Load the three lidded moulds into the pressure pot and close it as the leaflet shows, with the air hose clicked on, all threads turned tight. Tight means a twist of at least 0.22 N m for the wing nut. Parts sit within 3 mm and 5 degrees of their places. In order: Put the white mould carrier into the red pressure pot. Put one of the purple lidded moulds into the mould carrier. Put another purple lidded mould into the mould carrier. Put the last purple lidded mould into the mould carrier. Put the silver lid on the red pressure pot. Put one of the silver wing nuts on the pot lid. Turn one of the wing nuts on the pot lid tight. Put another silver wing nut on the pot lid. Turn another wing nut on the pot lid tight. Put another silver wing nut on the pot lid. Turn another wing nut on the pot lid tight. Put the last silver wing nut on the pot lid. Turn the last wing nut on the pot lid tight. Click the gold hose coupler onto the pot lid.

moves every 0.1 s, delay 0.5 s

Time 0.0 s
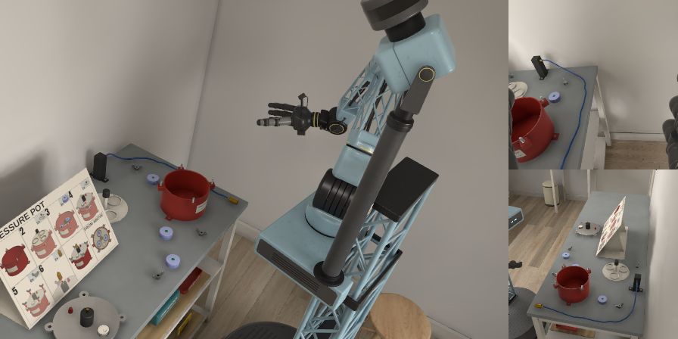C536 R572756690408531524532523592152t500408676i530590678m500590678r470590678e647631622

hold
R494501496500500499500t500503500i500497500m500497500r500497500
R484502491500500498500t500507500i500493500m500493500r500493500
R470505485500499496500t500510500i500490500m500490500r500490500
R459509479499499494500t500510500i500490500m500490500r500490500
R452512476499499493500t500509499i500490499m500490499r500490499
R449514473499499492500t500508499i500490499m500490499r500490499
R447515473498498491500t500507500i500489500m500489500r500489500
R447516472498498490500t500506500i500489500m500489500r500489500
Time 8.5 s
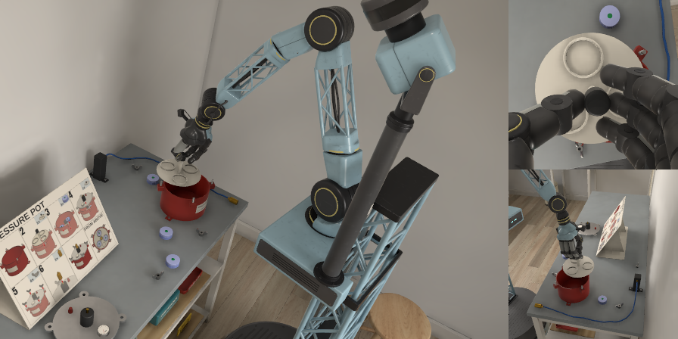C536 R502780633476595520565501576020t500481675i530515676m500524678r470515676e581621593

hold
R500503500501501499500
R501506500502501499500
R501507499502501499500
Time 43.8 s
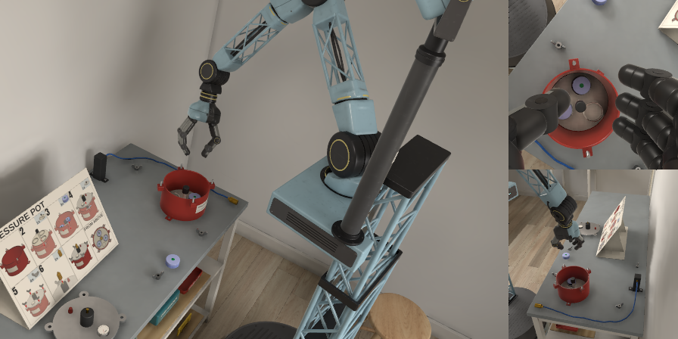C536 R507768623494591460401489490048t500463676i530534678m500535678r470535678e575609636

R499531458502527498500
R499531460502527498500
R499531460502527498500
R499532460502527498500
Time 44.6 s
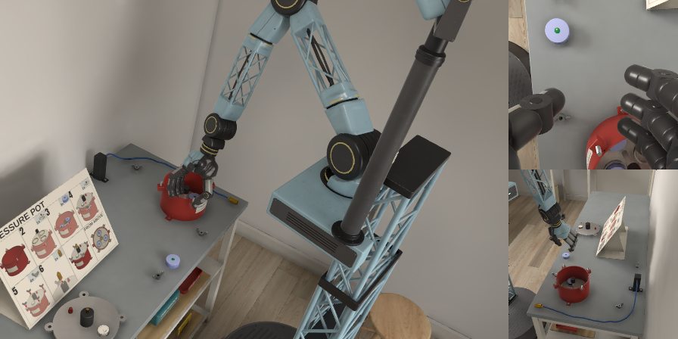C536 R507795586476594478421493560056t500459676i530538678m500538678r470538678e553622632

R498541465500521498500e447544463
R499534477500515499500e464538474
R499525489500509500500e482531490
R500513496500504500500e493517498
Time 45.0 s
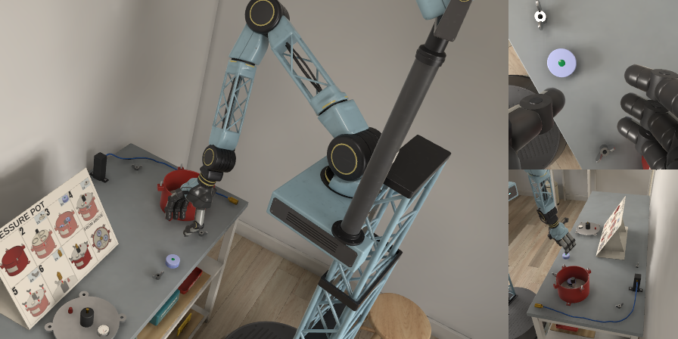C536 R507810569473596490451495587056t500459676i530538678m500538678r470538678e535643631

Re498506499
R500500499
hold
hold
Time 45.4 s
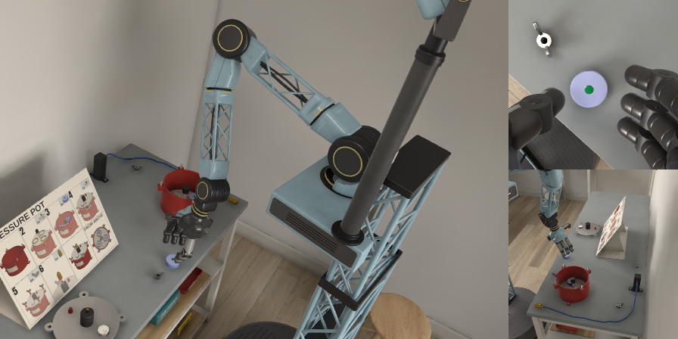C536 R507825558474596497473496596056t500459676i530538678m500538678r470538678e519659620

R501502500
R503504500
R503505501
R502505501
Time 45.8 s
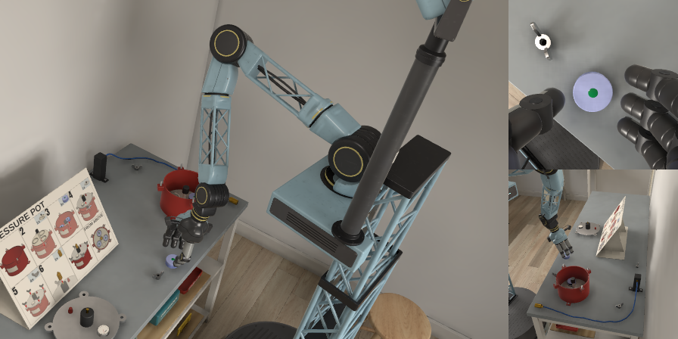C536 R507827558474596497474496597056t500459676i530538678m500538678r470538678e518661620

R501505500
R500505500
R500505500
R501506500
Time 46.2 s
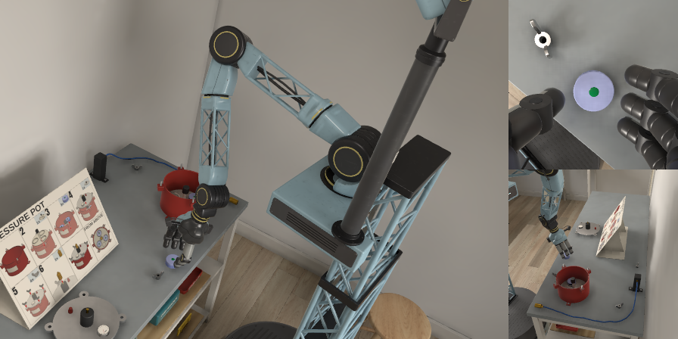C536 R508828558474596497474496597056t500459676i530538678m500538678r470538678e518663620

R501505500
R500505500
R500504500
R500504500
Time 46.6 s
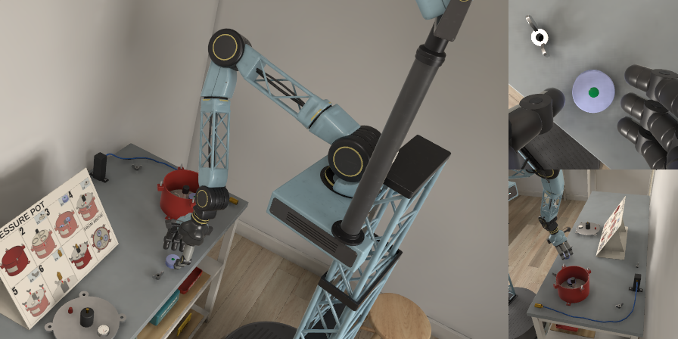C536 R508830558474596497474496597056t500459676i530538678m500538678r470538678e518665621

R500504500
R500505500
R500505500
R500500500r500500501
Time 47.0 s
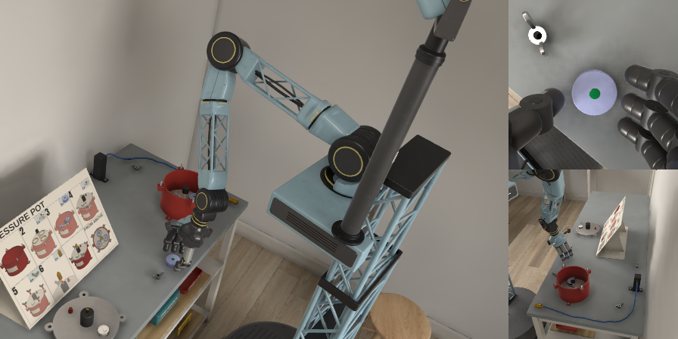C536 R508833558474596497474496597056t500459676i530538678m500538678r470538678e517668621

hold
hold
hold
hold
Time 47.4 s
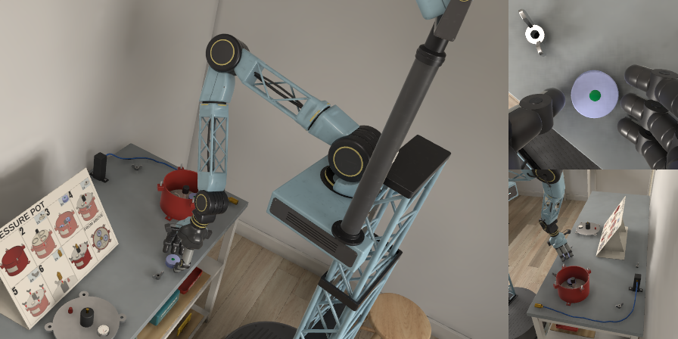C536 R508834558474596497474496597056t500459676i530538678m500538678r470538677e517669621

hold
Rt500502500i500498500m500499500r500499500
Rt500505500i500495500m500495500r500495500
Rt500509500i500491500m500492500r500492500
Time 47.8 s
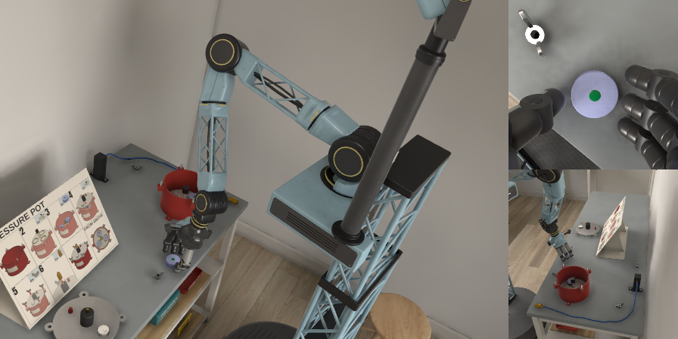C536 R508834558474596497474496596056t500459676i530538678m500538678r470538678e517669621

Rt500511500i500489500m500489500r500488500
Rt500507500i500495500m500490500r500488500
Rt500500499i500495500m500501500r500495500
Rt500499499i500496500r500495500
Rt500505499i500498500m500497499r500501500
Rt500509498i500498499m500493499r500499500
Rt500513498i500497499m500492499r500496499
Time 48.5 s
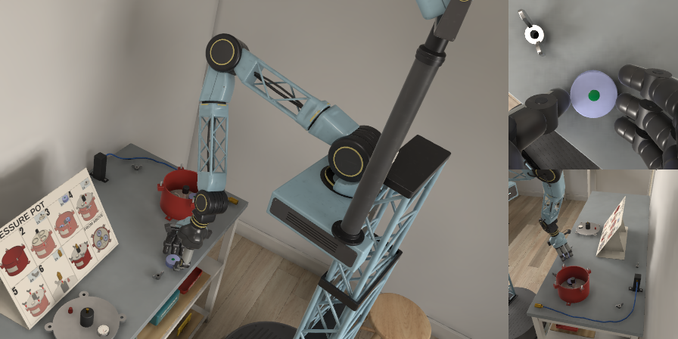C536 R508834558474596497474495596042t500467676i530529678m500532678r470532678e517669621

Rr500495499
Rt500509498i500498499m500491498r500495499
R500501500t500509497i500498499m500489497
hold
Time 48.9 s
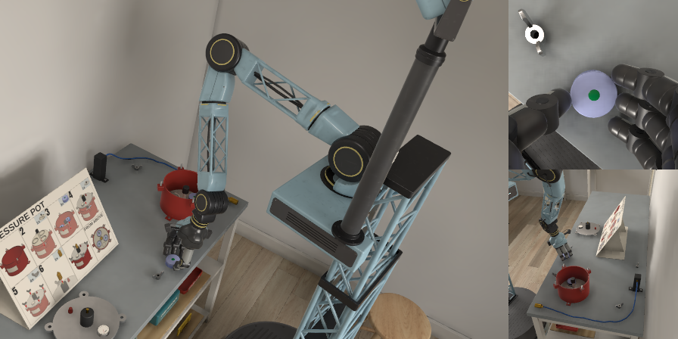C536 R508834558474596497474496596042t500467676i530526678m500532678r470528678e517669621

hold
R498490504500502500500
R496479510500503501500
R493469520500504502500t500507498m500489498
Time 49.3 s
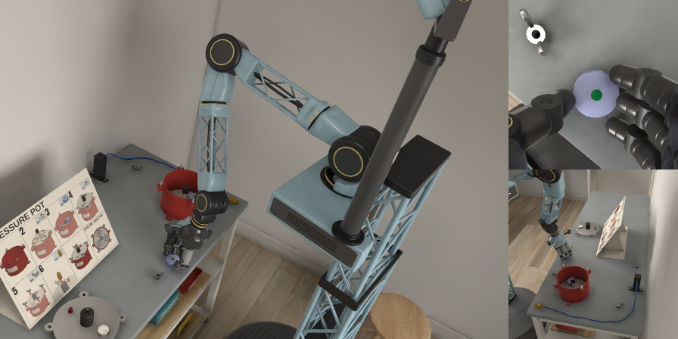C536 R508834558474596497474496597039t500470676i530523677m500533679r470524677e517669621

R491463530501506502500t500503499i500502500m500490498r500502500
R488461538501508502500t500502500i500503501m500491499r500503501
R487462543501509502500i500502501
R488465548501510502500
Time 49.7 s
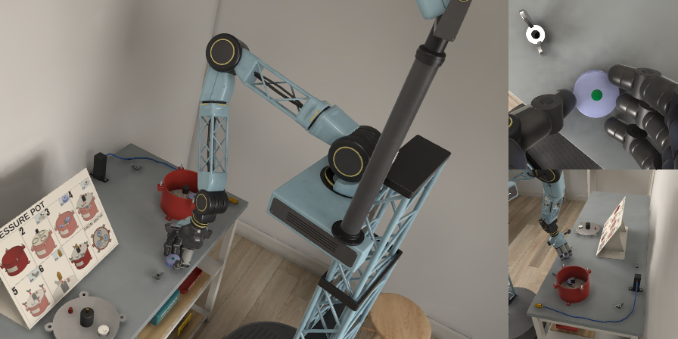C536 R507831559473596498476496597039t500471675i530522677m500533678r470523677e519664622

R489468550501511503500m500493498
R491471552501512503500t500505499
R494474554502512503500
R497477556502513503500
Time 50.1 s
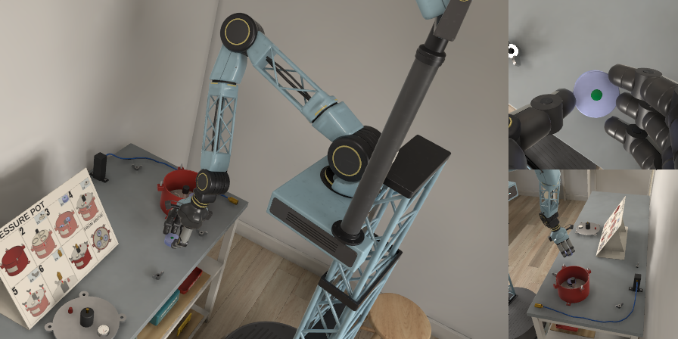C536 R502815573470595502486494599040t500469676i530524677m500533679r470525677e530644626

R499481557502513502500
R502486558502513502500e527487511
R505491558502512502500
R507501557502511502500
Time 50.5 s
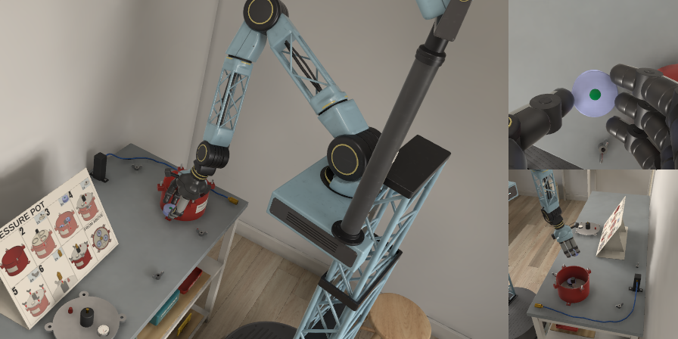C536 R497802595467594508503492600040t500469676i530524677m500532679r470526678e544629630

R506512552502510502500
R504525533502507501500
R502533514502504500500
R500532502t500506498m500492498r500499499
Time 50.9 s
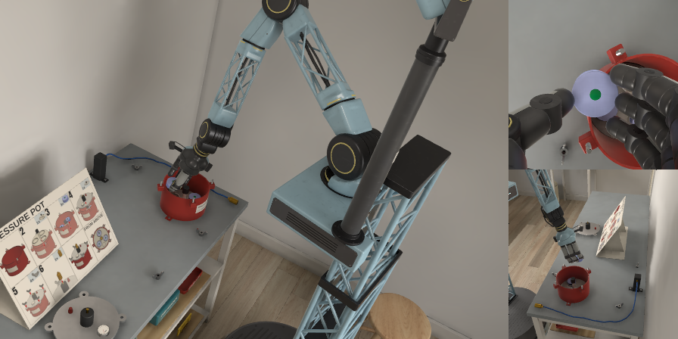C536 R496794620466593517523491597040t500469676i530524677m500532679r470526678e556623635

R500524499t500507498i500499500
R501513499t500508497m500491498r500498499
Rt500507498
Rt500504499i500501500m500493499r500501501
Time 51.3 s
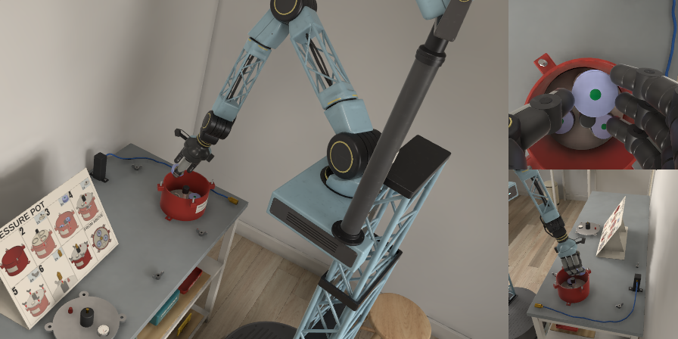C536 R498801638467592523535489593040t500469676i530524677m500532679r470526678e557632644

hold
R500501500m500492498
R500508499
R500516497
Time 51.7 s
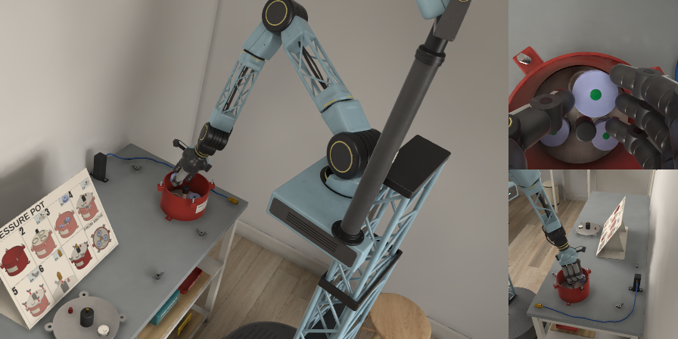C536 R498810639467591524536488593040t500470676i530524677m500533679r470525677e556640647

R499523498
R499527500
R500527500
R500525500t500505499
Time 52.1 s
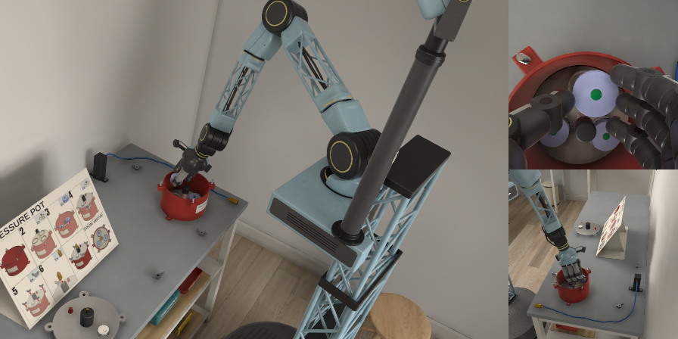C536 R498811639467591524536488593040t500470676i530524677m500533679r470526678e555641648

R500520500t500506498i500499499m500491498r500499499
R500515500t500504499i500501500m500492499r500500499
R500508500i500501500
Rr500501500
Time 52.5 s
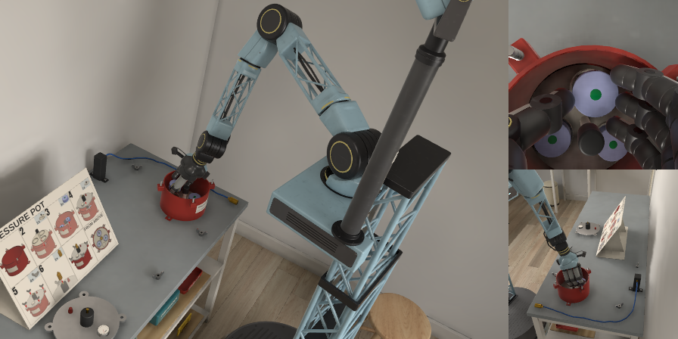C536 R497821638468592524536488593040t500469676i530525677m500533679r470526678e553652651

Rm500492498
hold
hold
R501501500499500500500
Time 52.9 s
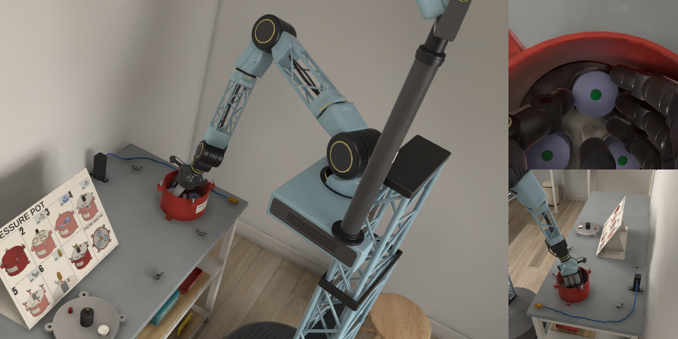C536 R497829638468592524535488593040t500469676i530524677m500533679r470525677e552660653

R502503500
R501504500
R500504500
R501503499
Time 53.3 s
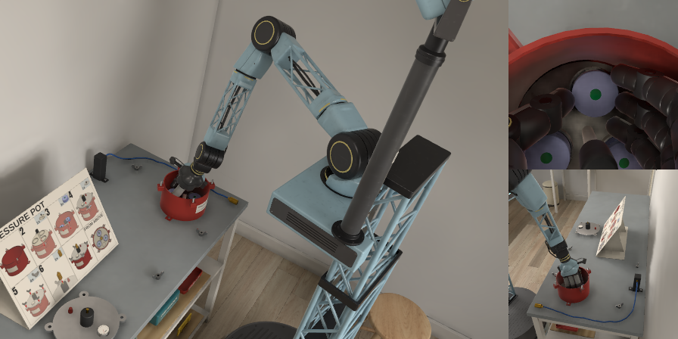C536 R497829638467591524535488593040t500469676i530525677m500532679r470526677e552660653

R500500500t500506499i500499500m500492498r500499501
R500499500
hold
hold
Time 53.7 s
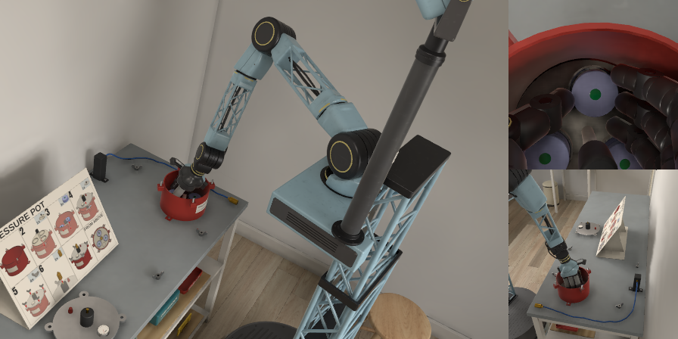C536 R498831638468592523535489593040t500469676i530525677m500532679r470526677e552661654

hold
hold
Rt500503499m500495499
Rt500501500m500499500
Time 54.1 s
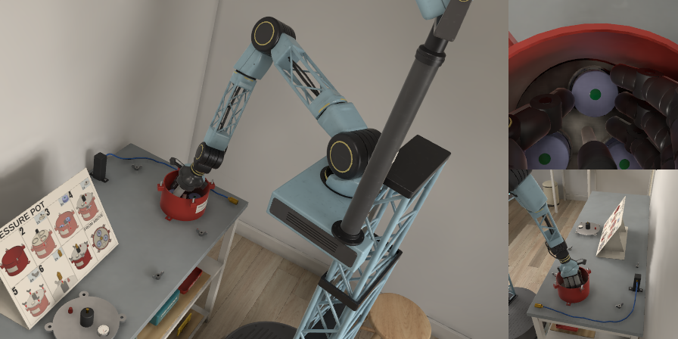C536 R498830638468592523535489593040t500469676i530524677m500532679r470525678e552660654

Rt500499500i500501500m500501500r500501500
hold
Rt500499500i500502500m500501500r500502500
Rt500499500i500502500m500501500r500502500
Rt500497500i500504500m500503500r500505500
Rm500502500r500505500
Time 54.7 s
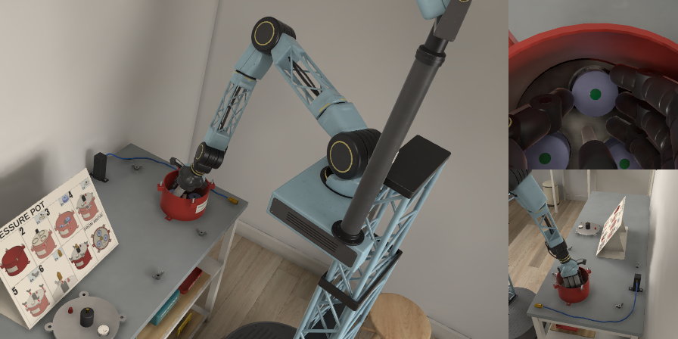C536 R498830638468592523535489593042t500468676i530524677m500533679r470525678e552660654

Rm500501500r500503500
Ri500503500m500498499r500503500
Ri500503500m500497499
hold
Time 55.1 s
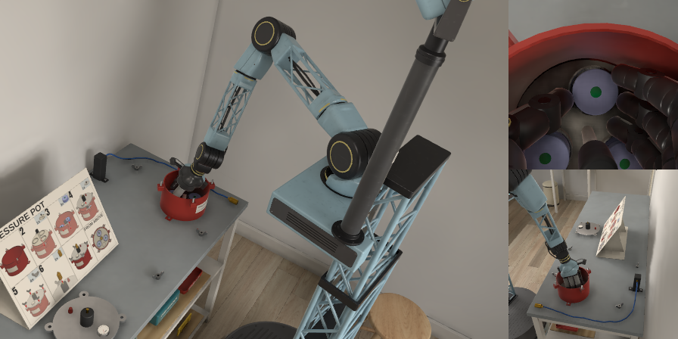C536 R498830638468592523535489593044t500467676i530527677m500535679r470528678e552660654

Ri500503501
Ri500503501
R501499500
Rt500500499i500503501
R500499500i500503501
hold
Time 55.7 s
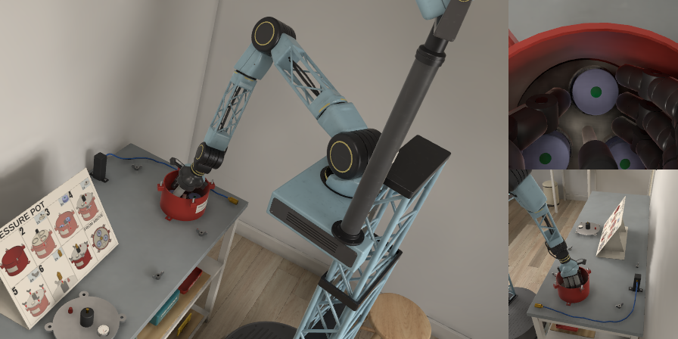C536 R498830638467592523535489593045t500465676i530530678m500534678r470532678e552660654

hold
R501490499
R503480498
R503471498i500502500
R502466499500499500500i500500499
R500459500i500499499
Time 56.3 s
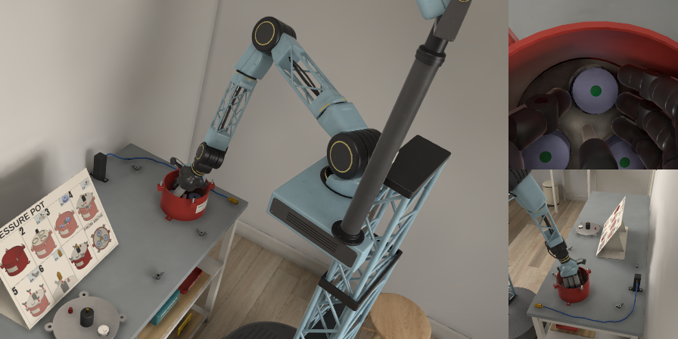C536 R498830638467592523535489593044t500466676i530532678m500533678r470532678e552660654

R501455500500499501500
R506459498500496506500m500499500e527466497
R510468498500493511500e541481512
R513473498500491514500e547490518
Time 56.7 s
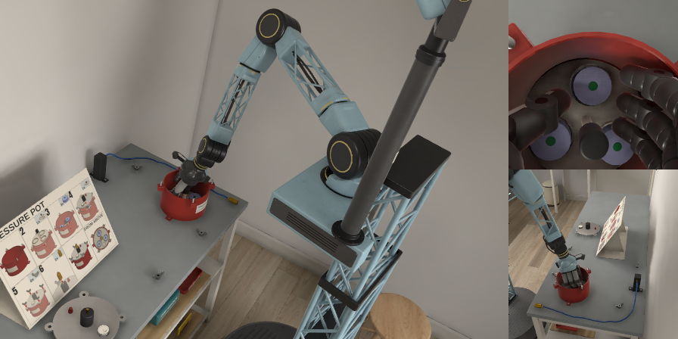C536 R499819638467591523535489593045t500465676i530534678m500533678r470532678e555648651

R514474497500490515500e553495521
R514475495499490515500e558500522
R513476496499491514500e557503520
R509479497498493511500e551504516
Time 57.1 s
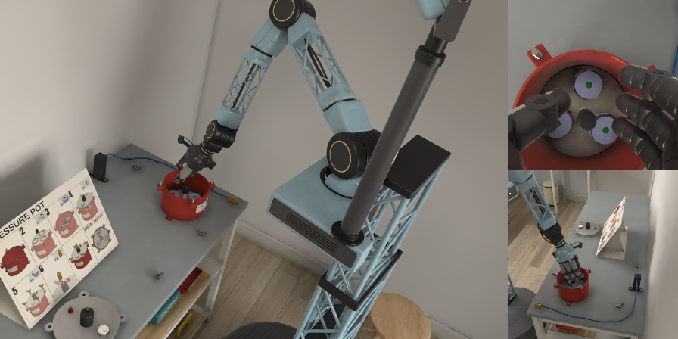C536 R501801637458588521531492595045t500465676i530533678m500533678r470532678e565633650

R504486498498496508500e537504512
R501494500499498504500e519504506
Re508504503
hold
